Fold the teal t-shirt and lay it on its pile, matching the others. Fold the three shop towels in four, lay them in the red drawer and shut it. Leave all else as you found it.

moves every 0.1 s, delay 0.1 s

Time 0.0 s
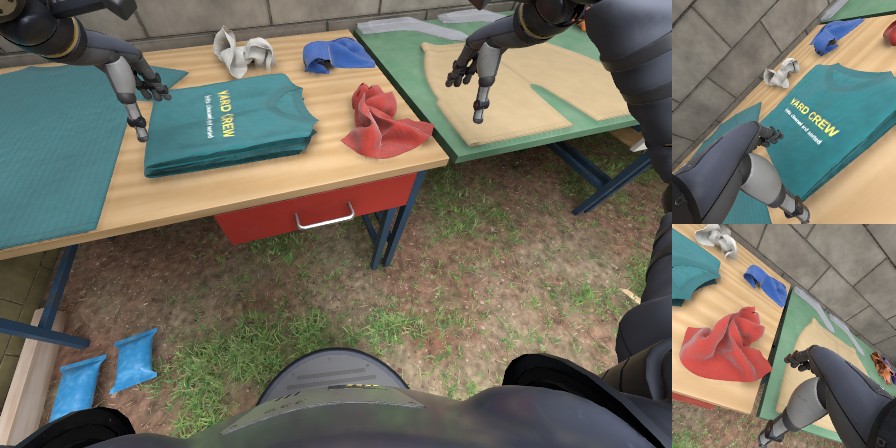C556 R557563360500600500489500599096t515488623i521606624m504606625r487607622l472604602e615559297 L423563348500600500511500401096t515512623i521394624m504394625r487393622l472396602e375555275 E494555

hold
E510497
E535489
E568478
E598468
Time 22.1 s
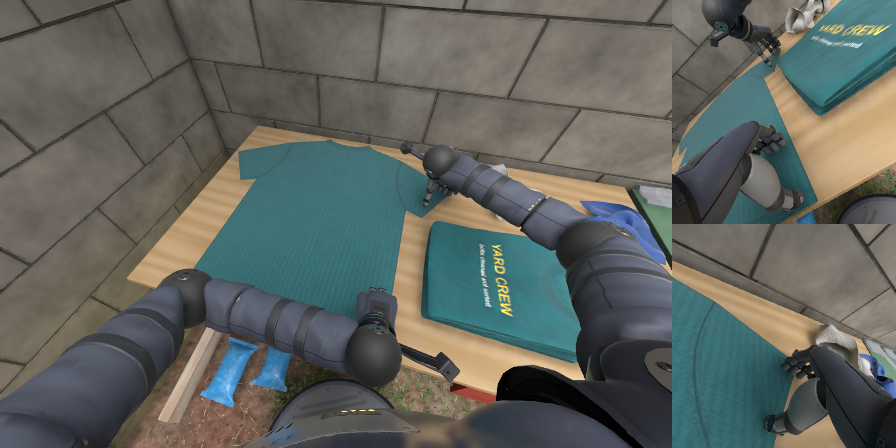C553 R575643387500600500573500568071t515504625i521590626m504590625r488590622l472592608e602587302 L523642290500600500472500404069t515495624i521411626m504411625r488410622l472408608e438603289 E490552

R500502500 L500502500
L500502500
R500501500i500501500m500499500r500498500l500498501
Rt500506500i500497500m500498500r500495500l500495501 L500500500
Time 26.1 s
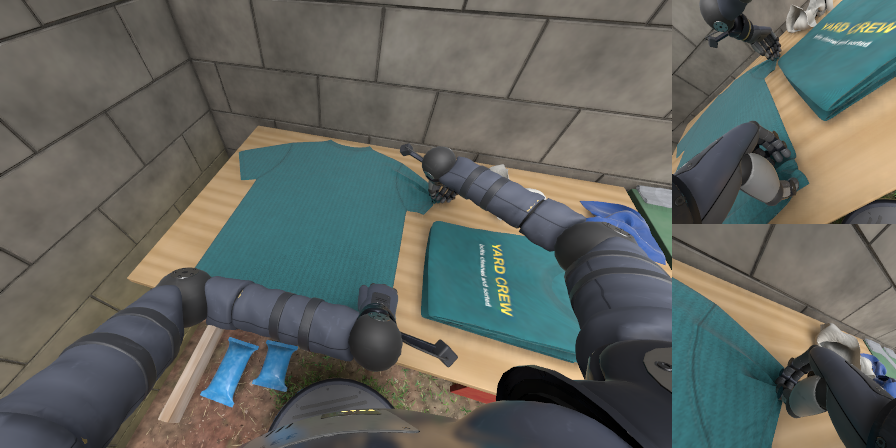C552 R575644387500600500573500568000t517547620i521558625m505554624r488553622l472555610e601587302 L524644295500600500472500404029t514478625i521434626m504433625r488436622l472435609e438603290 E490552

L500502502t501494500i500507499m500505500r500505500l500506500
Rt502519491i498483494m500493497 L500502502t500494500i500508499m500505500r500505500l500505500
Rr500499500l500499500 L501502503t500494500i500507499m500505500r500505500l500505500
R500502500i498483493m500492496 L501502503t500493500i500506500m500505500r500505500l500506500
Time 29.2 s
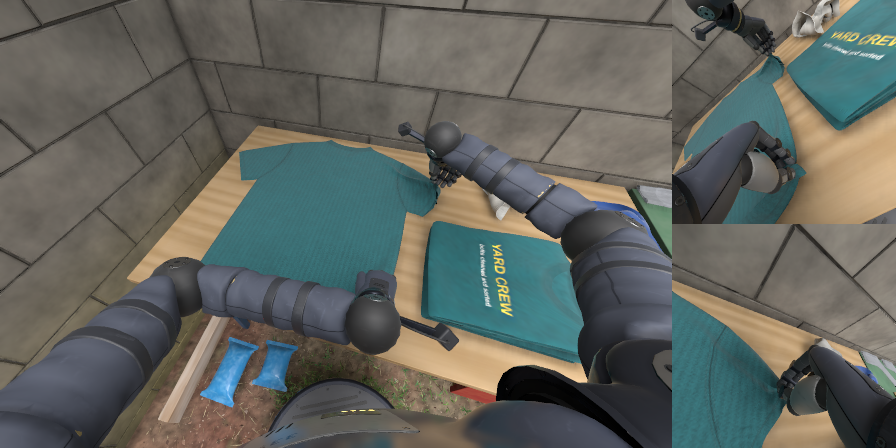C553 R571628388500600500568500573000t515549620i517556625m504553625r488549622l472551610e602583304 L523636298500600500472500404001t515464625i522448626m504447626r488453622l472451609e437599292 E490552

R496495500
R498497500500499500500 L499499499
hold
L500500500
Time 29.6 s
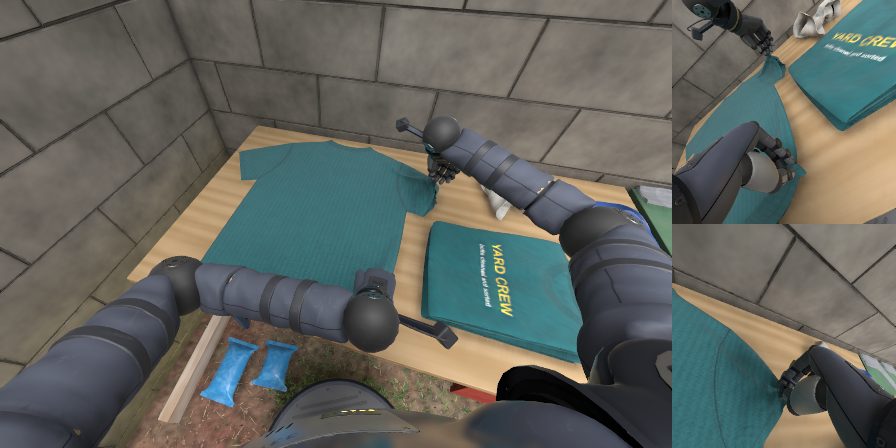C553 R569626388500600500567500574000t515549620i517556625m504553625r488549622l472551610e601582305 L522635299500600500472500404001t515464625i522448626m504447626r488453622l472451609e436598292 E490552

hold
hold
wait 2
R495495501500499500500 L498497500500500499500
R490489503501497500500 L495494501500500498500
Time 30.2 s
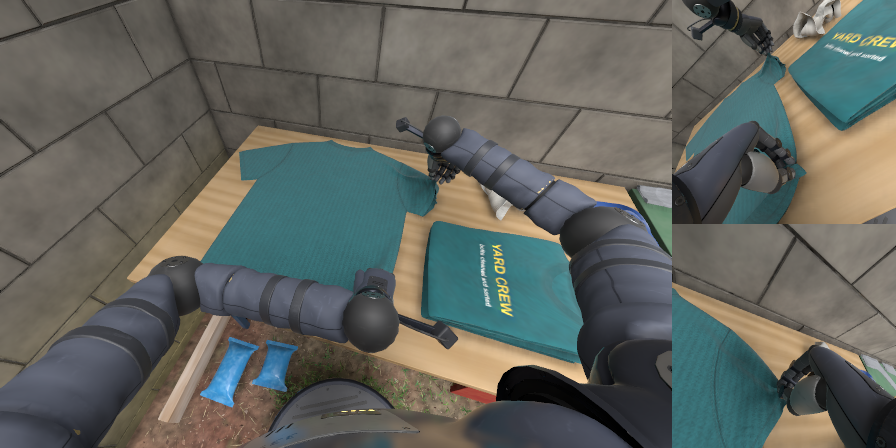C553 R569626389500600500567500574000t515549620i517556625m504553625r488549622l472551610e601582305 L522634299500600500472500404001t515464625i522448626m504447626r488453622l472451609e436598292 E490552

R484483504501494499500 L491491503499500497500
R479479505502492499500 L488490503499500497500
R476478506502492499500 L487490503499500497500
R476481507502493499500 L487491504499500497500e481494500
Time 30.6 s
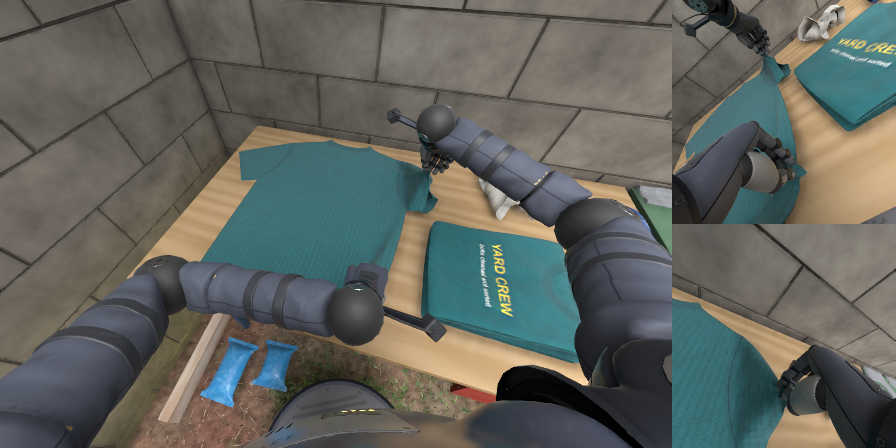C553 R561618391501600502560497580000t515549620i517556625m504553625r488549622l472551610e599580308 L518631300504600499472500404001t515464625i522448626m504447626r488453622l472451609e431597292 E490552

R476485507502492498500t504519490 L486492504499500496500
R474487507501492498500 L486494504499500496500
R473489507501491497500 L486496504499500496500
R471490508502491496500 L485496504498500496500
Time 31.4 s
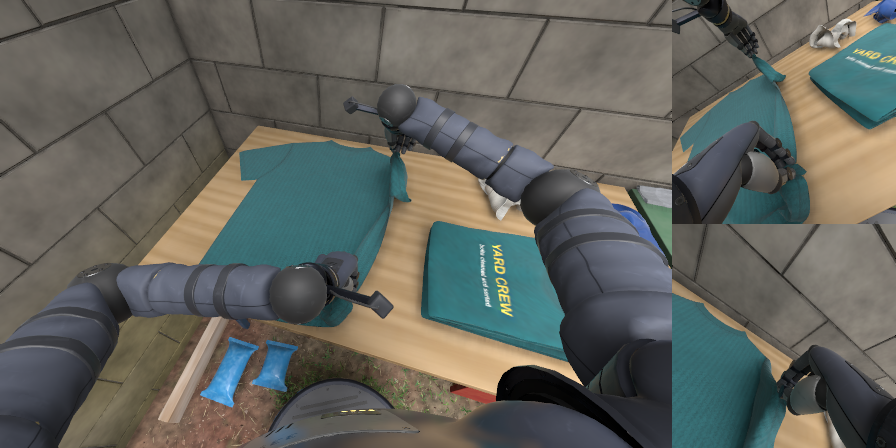C553 R537608398509599508536489593000t515549620i517556625m504553625r488549622l472551610e586574317 L506626303517598495472500404001t515464625i522448626m504447626r488453622l472451609e412595287 E490552

R469499508502491496500e481491509 L485500504498500495500
R470501508503492495500e480490509 L485501505498500494500
R471505508503492495500e479493508 L485503504498500494500
R470508507503491495500e480492507 L485504504499499494500
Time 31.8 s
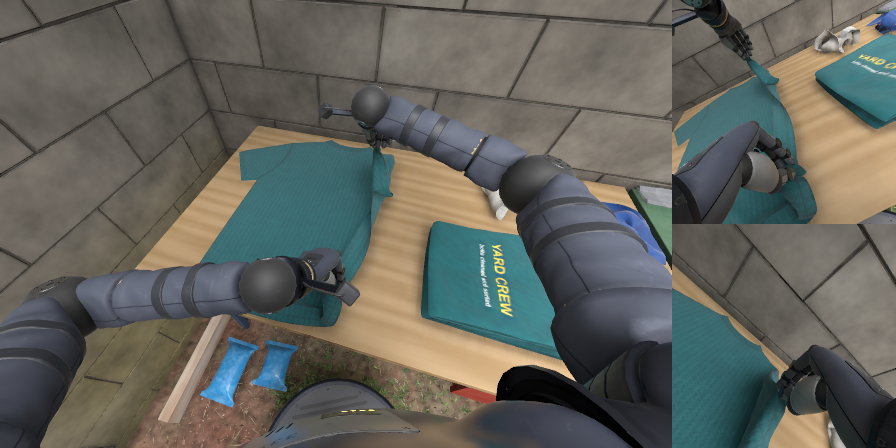C553 R524608401515598513522483596000t515549620i517556625m504553625r488549622l472551610e577570321 L499626305525596492472500404001t515464625i522448626m504447626r488453622l472451609e401594281 E490552

R470509507503491495500e478492507 L485505504499500494500
R472511507503492495500e478491506 L486506504498500494500
R473513507503492495500e476492506 L487507504498500494500
R475514507503493495500e477493504 L488507504498500494500
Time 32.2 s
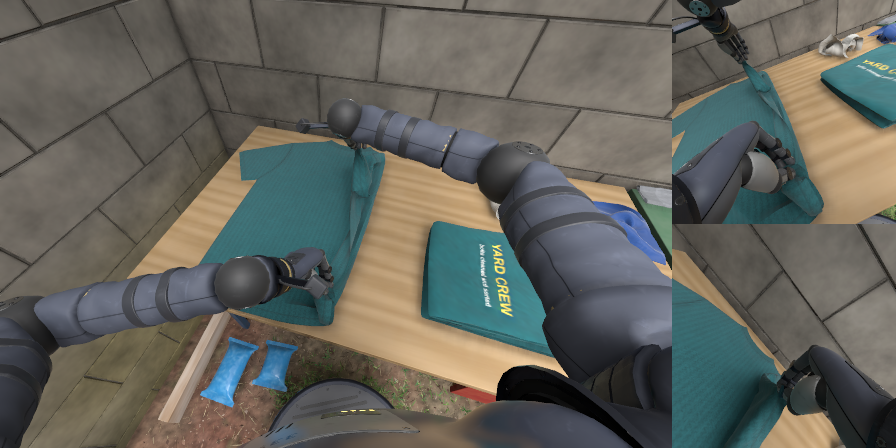C553 R512613405521596520508478597000t515549620i517556625m504553625r488549622l472551610e567567324 L494629307534593490472500404001t515464625i522448626m504447626r488453622l472451609e392593273 E490552

R476517506503493495500e476496503 L489508503498500495500t504464483
R478519505504493495500e477498502 L489509503499500495500
R481519504504494496500e479497501 L490509503499500495500
R484518503503495497500e481500500 L492508501499500496500
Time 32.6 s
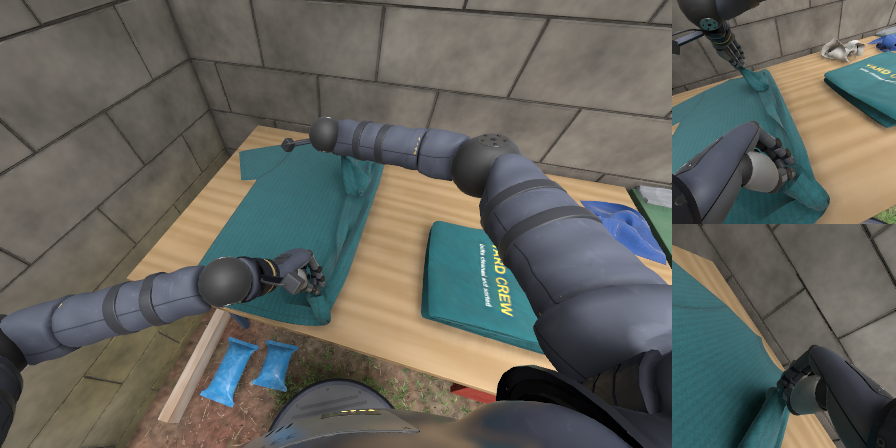C553 R501620408526593527496473596000t515549620i517556625m504553625r488549622l472551610e557564326 L489632308542590488472500404001t515464625i522448626m504447626r488453622l472451609e385592266 E490552

R488514502502497498500e485503499 L495506501499500497500
R492511501501498498500 L497505501
hold
R500502500500499500500
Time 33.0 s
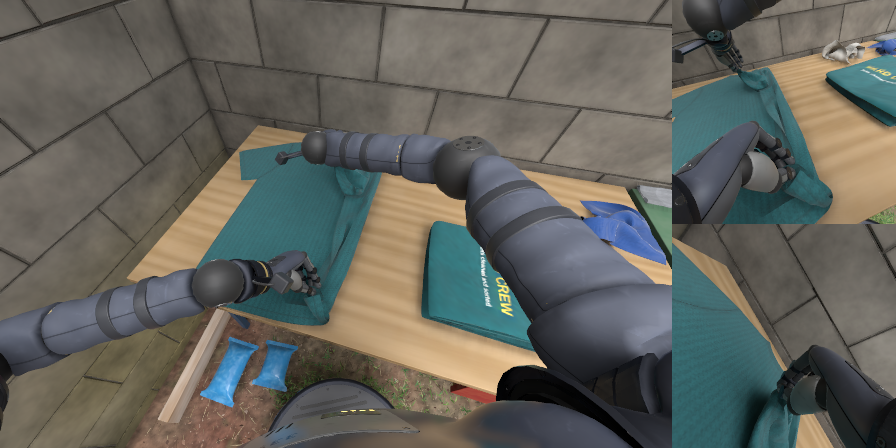C553 R497626409528591530491471595000t515549620i517556625m504553625r488549622l472551610e549565325 L487634309545588487472500404001t515464625i522448626m504447626r488453622l472451609e382592262 E490552

L500500500
hold
hold
hold
hold
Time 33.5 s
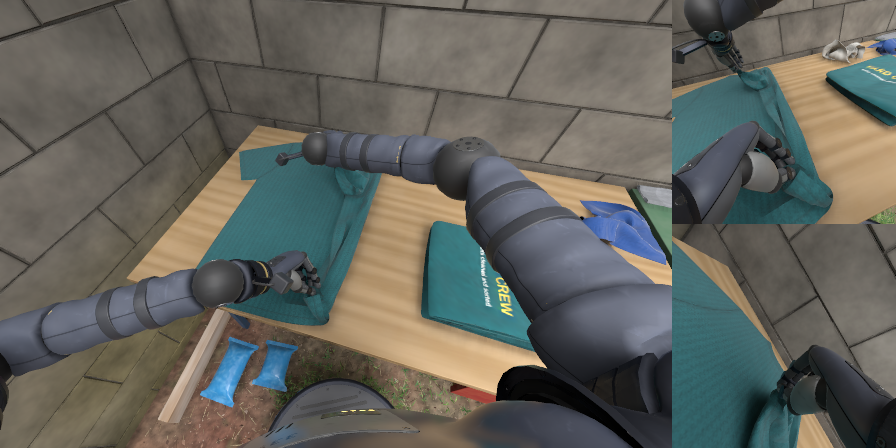C553 R497626409528591531490471595000t515549620i517556625m504553625r488549622l472551610e550566325 L487635309545588487472500404001t515464625i522448626m504447626r488453622l472451609e382592262 E490552

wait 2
R497501501500500499500 L499500499499500497500
R495504503 L497501499499500495500
R492507503501499498500 L495502498498500493500
R490508503501498497500 L495502498497500491500
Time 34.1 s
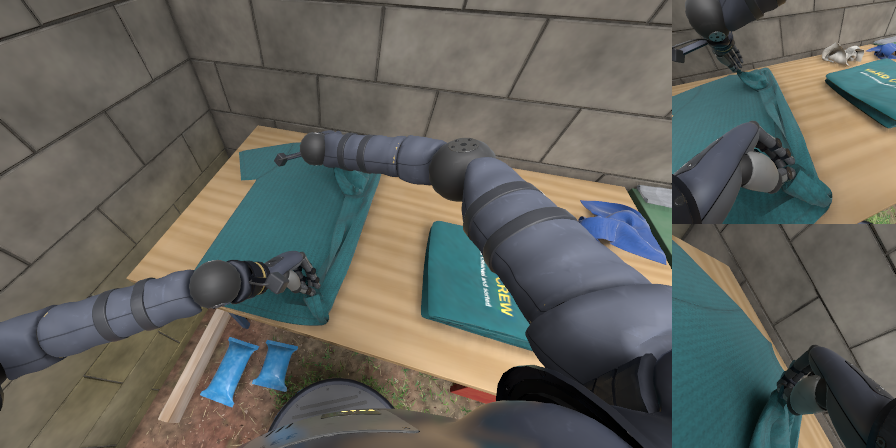C553 R496627410528591530490471595000t515549620i517556625m504553625r488549622l472551610e547566325 L486635309548587486472500404001t515463625i522448626m504447626r488453622l472451609e381592261 E490552

R490509504501498497500 L494502498497500490500
R490510504501499497500 L494502497497500490500
R491512503500499497500 L494502497497500490500
R491511503500499498500 L493502498497500490500e492491492
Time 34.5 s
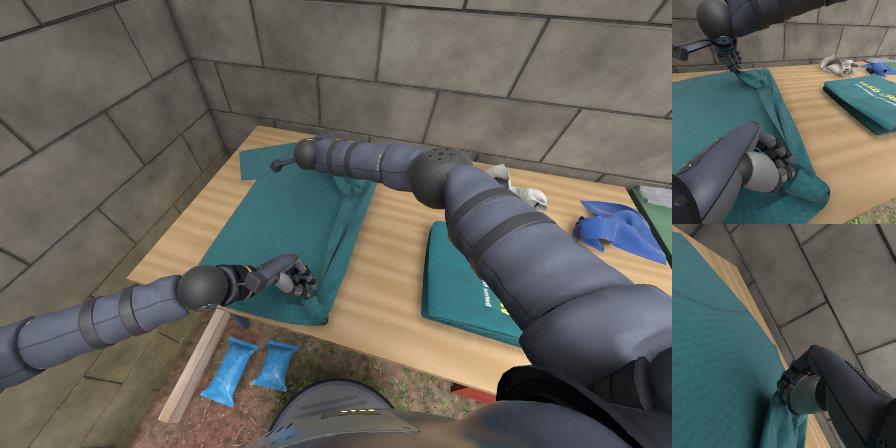C553 R492631411532589532486471595000t515549620i517556625m504553625r488549622l472551610e539569323 L484635307560578482472500404001t515463625i522448626m504447626r488453622l472451609e377590255 E490552

R492511503501499498500 L494502497497500489500e492489494
R493511503501499497500 L494502497497500489500
R494511503 L494502497497500490500
R495510502501499498500 L494502498497500491500
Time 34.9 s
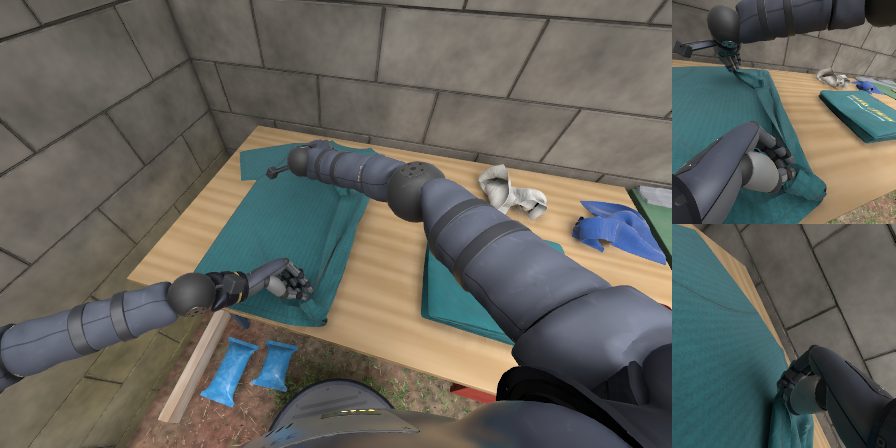C553 R488636413535588533484471594000t515549620i517556625m504552625r488549622l472551610e530574320 L482636306572566479472500404001t515463625i522448626m504447626r488453622l472451609e374586252 E490552

R496507501 L496501498498500493500
R498505500 L497501499499500496500
L499500499499500498500
L500500500
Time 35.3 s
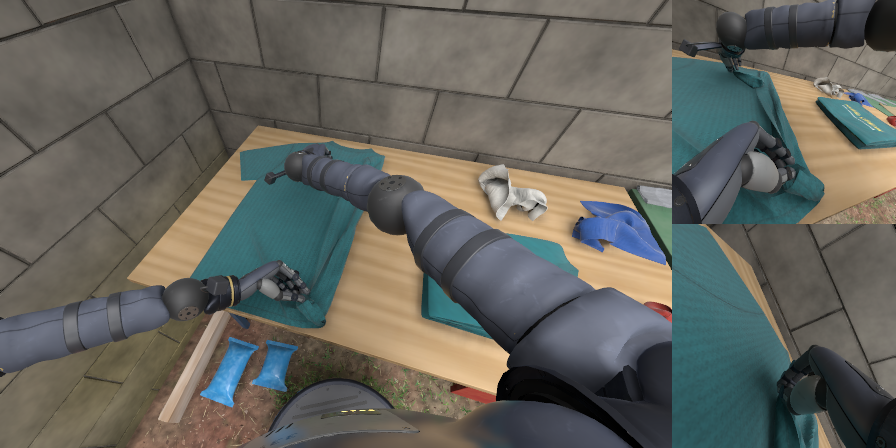C553 R487640414536587534482471594000t515549620i517556625m504552624r488549622l472551610e524577317 L480636305579558477472500404001t515463625i523448626m504447626r488453622l472451609e372580255 E490552

hold
hold
hold
R500500500
hold
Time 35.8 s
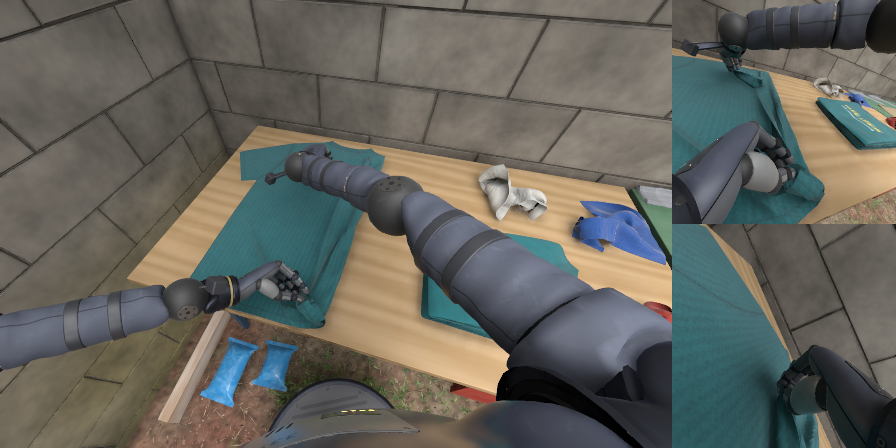C553 R487640414536587534482470594000t515549620i517556625m504552624r488549622l472551610e524577317 L480636305579557477472500404001t515463625i523448626m504447626r488453622l472451609e372579255 E490552

hold
Rt504519490
hold
Rr500502500
Rl500502500
Rr500501500
Rt504518490i502482493 Lt504465483
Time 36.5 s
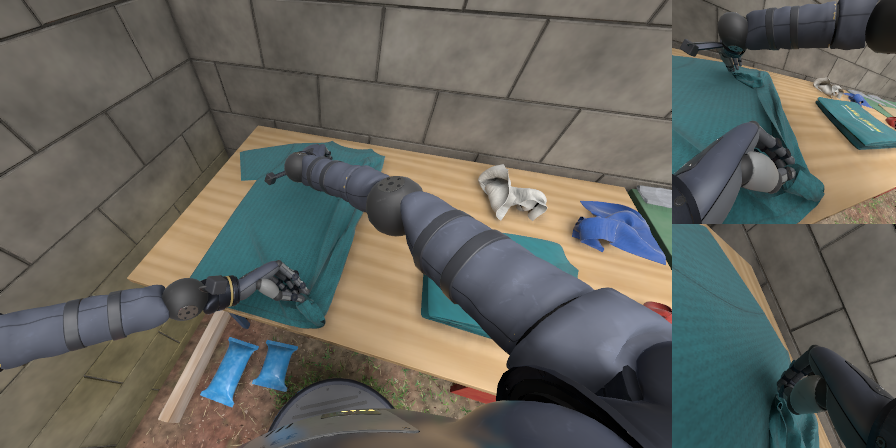C553 R487640414536587534482470594000t515550620i517557625m504550624r488551622l472552610e524577316 L480636305579557477472500404001t515463625i523448626m504447626r488453622l472451609e372579255 E490552

Rt502507496i502489496m499502500r499506501l499506501 Lt503476490i498510496m500503497r499493501l498494501
Rt500484502i503507500m499517503r499514501l499515501 Lt501500498i499488501m500489500r499480502l497483502
Rt500469504i502518501m499530503r500523500l500525500 Lt500520500i500477500m500480500r499473500l500471500
Rt500465503i502523501m500523501r501524499 Lt500526500i499478499m500477499r500475499
Rt499476501m500513499r501515499l502511499 Li499483498r501486498
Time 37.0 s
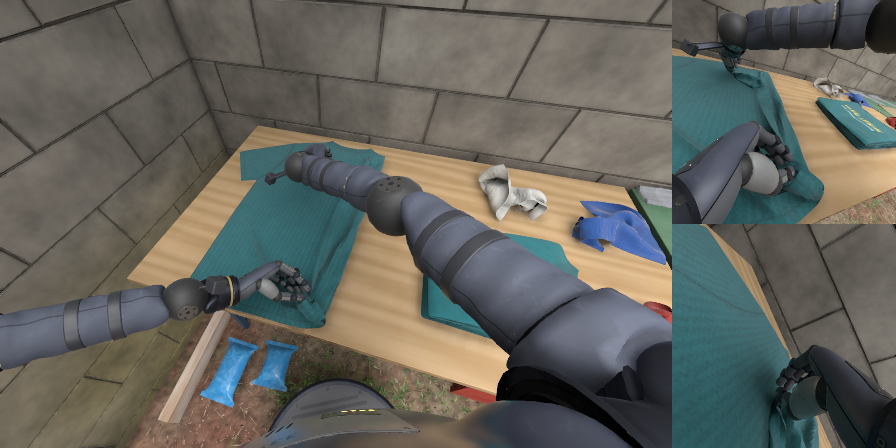C553 R487640414536587534482470594014t515537622i520564626m503566626r487565623l471568611e524577316 L480636305579557477472500404014t516466624i522437627m504436626r486435623l469434611e372579256 E490552

Rt499489500l501506499 Lt500509499i499492499m500492499r501494499l502493499
Lt500502500m500498500
hold
Lt500499500
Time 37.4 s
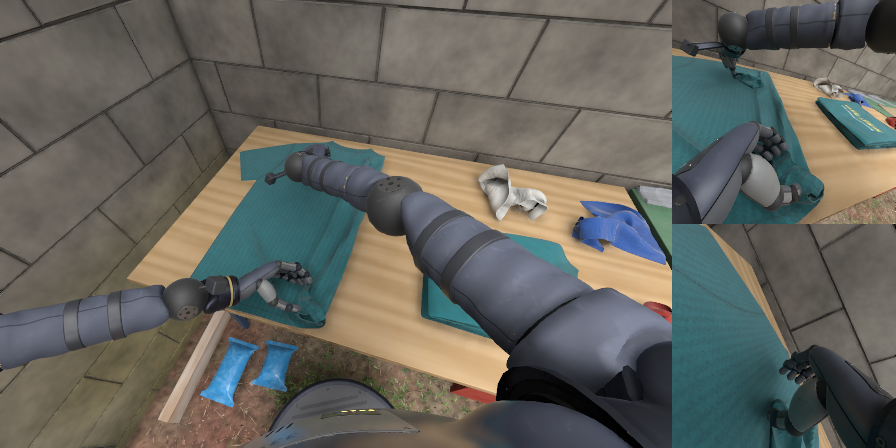C553 R487640414536587534482470594052t514513623i521580626m503579625r488580622l472582609e524577316 L480636305579557477472500404051t515487624i521420625m504420625r487421622l473418610e372579256 E490552

Rt501501501i500499499
Rm501500500
hold
Rt500501500
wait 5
R499498500 L498498500
R499495500 L497496501
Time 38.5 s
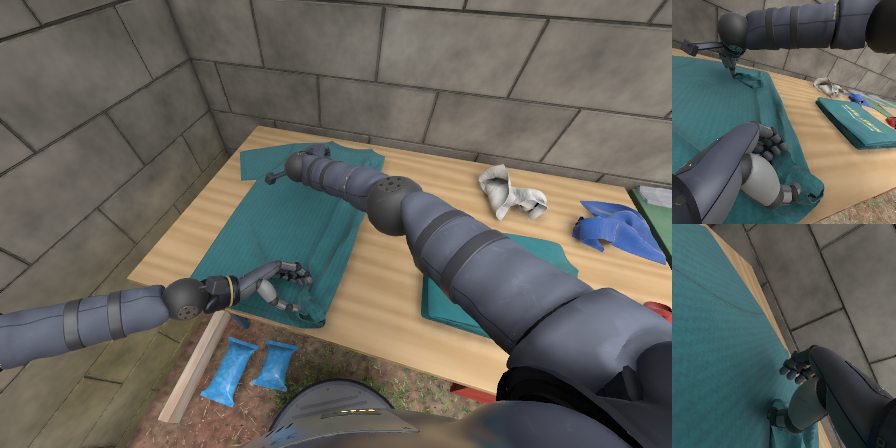C553 R487640414536587534482470594050t515514624i521579625m504579625r488580622l472582609e524577316 L480636305579557477472500404050t515485624i521420625m504420625r487421622l473418610e372579256 E490552

R499494500 L496495501
R500494499 L496495501
R500494499 L496496501
R500494500 L496496501
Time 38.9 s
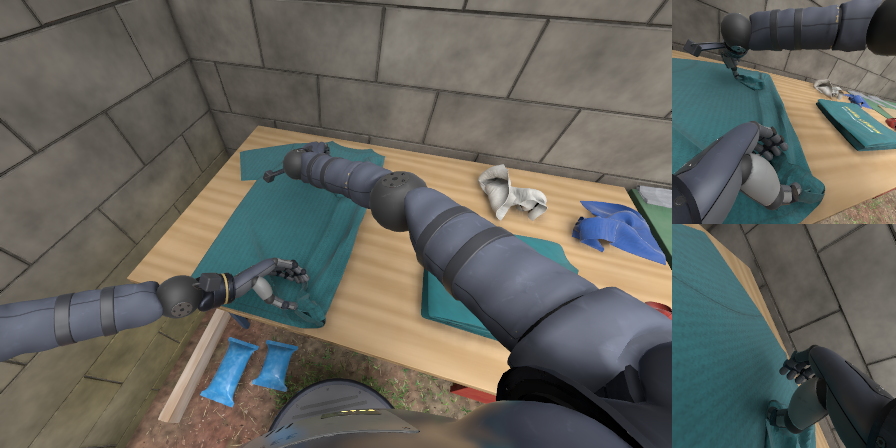C553 R486637413536587534482470594050t515514624i521579625m504579625r488580622l472582609e525575318 L478634306579557477472500404050t515485624i521420625m504420625r487421622l473418610e371575257 E490552

hold
hold
hold
R500498499 L500499500500500501500
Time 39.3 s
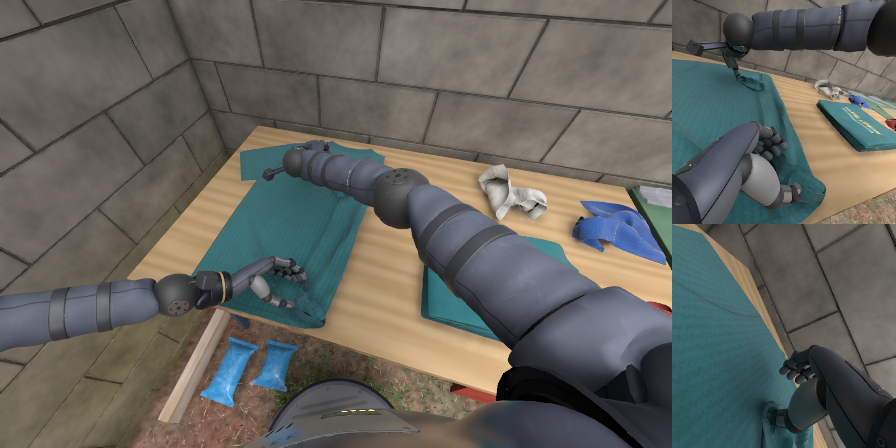C553 R486636413536587534482470594050t515514624i521579625m504579625r488580622l472582609e526574318 L477633306579557477472500404050t515485624i521420625m504420625r487421622l473418610e371571259 E490552

R502493498499500501500 L497494501501500503500
R505485496497500503500 L493489502502500506500e494510480
R508476493496499505500 L489483504503500511500e493504481
R511469490495499506500 L486478505504500514500
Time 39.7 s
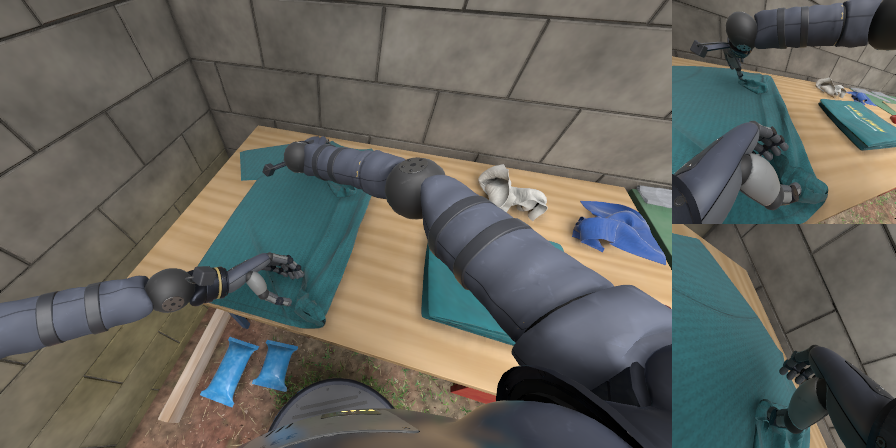C553 R487632412533589532483472595050t515514624i521579625m504579625r488580622l472582609e531571321 L475630307575563478472500404050t515485624i521420625m504420625r487421622l473418610e370573254 E490552

R513468488495500507500 L484477507505500515500
R514472487495500507500 L484478508504500515500
R515477486495500506500 L483480508503499513500
R517480486495501505500 L482482508503499511500
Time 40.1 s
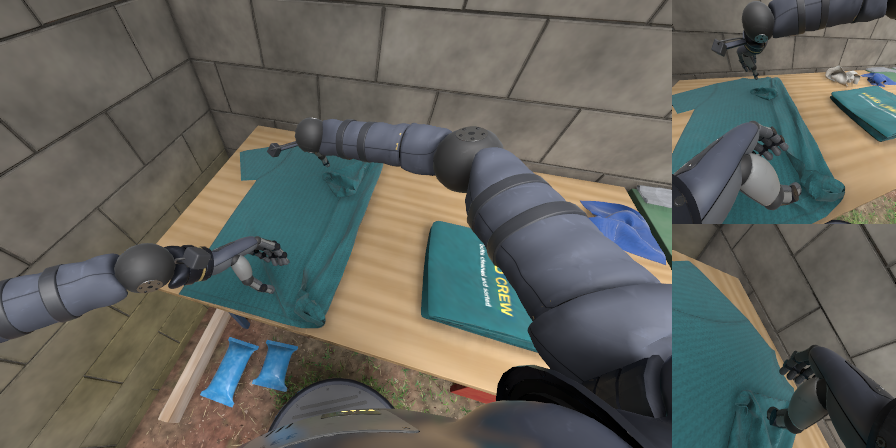C553 R492619406524593526485477596050t515514624i521579625m504579625r488580622l472582609e549562326 L467621310559579483472500404050t515486624i521420625m504420625r487421622l473418610e367569251 E490552

R518482485496501504500 L482483508503499510500
R519483483496502503500 L481484509502498509500
R521484481496502503500 L481485510501498508500
R522485481496502503500 L481485510501498508500
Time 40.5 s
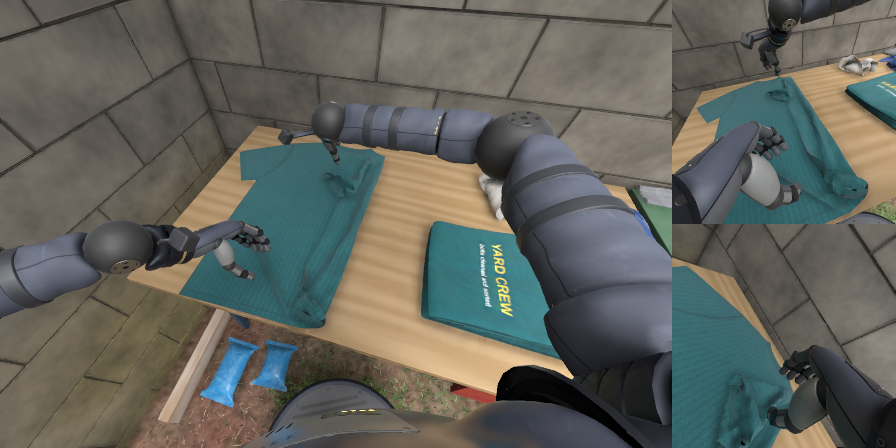C553 R500611399519596520488482598050t515514624i521579625m504579625r488580622l472582609e563556326 L458614314547588487475499403050t515486624i521420625m504420625r487421622l473418610e365563249 E490552

R524486480497502503500 L481485511502498508500
R526486479497502503500 L480485511502498508500
R527486478496502504500 L479486511502498508500
R528486477496502504500 L479486512502498508500
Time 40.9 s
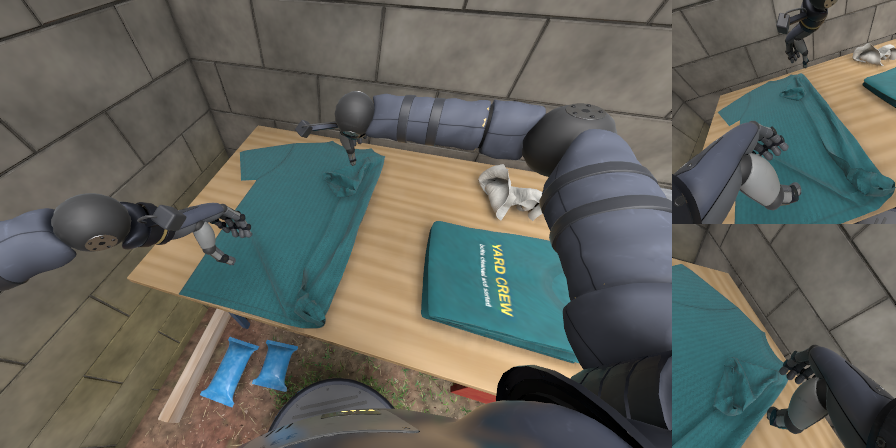C553 R511605390515598515492486599050t515514624i521579625m504579625r488580622l472582609e577552323 L449608319536593491478499402050t515486624i521420625m504420625r487421622l473418610e365558248 E490552

R530488476496502503500 L480487513501497508500
R531489475497502503500 L479487513501497508500
R533490473497502503500 L478488514502498508500
R534490472496502503500e536491477 L478489514502498508500
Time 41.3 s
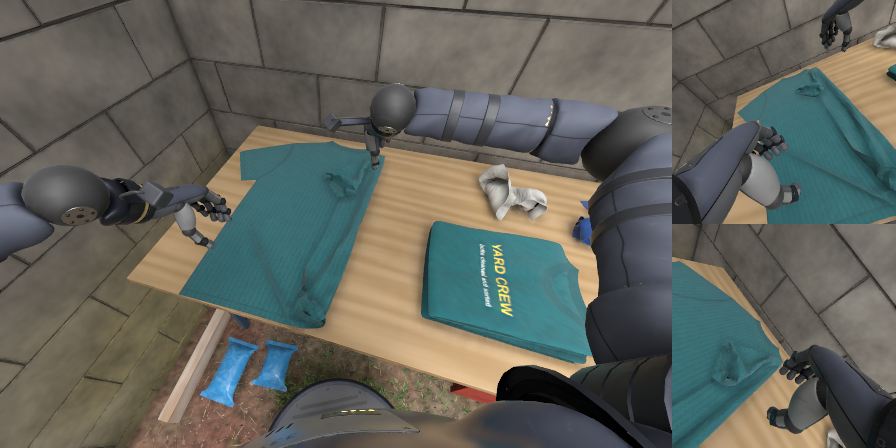C553 R524599379510599510495490599050t515514624i521579625m504579625r488580622l472582609e593550317 L439602325525597494482499402050t515486624i521420625m504420625r487421622l473418610e364555247 E490552

R535491471496502503500e536493474 L478489514502498509500e501491503
R537493471496502503500 L477490515502498509500
R539495470496502503500 L477491516501498508500
R539496469497502503500 L478492515501498508500
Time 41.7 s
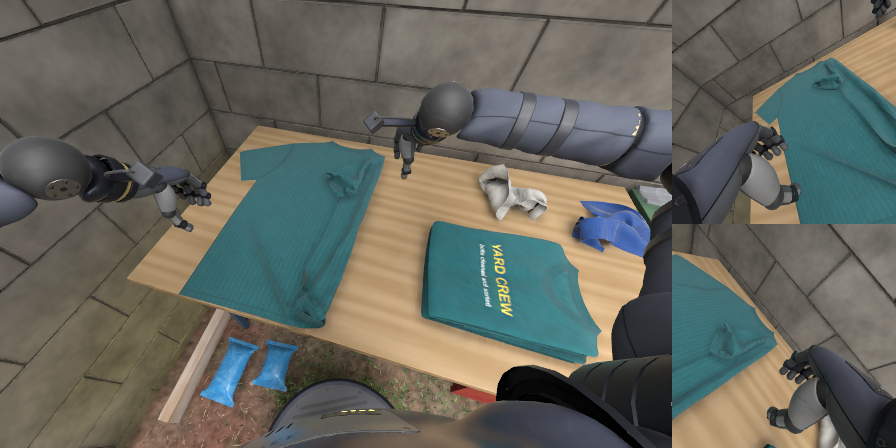C552 R540596366505600505499495600050t515514624i521579625m504579625r488580622l472582609e610548305 L429598332512599497486499401050t515486624i521420625m504420625r487421622l473418610e365552248 E490552

R536496470497502503500 L479493514502498507500
R532497474497502502500 L481495513502498506500
R525499480498501502500 L485496510501498505500
R517500486498500501500 L489498507501499504500
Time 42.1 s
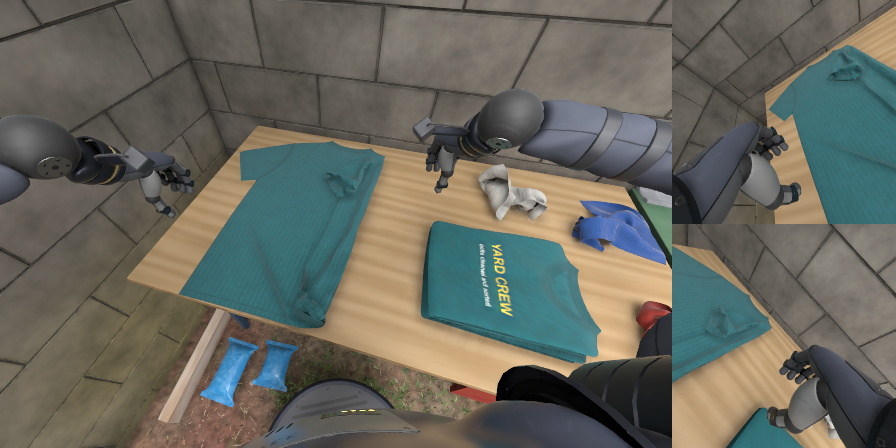C552 R555594353501600502502498600050t515514624i521579625m504579625r488580622l472582609e624549289 L419595338503600500489500401050t515485624i521420625m504420625r487421622l473418610e365551250 E490552

R509500494 L495499504
R503500499
hold
hold
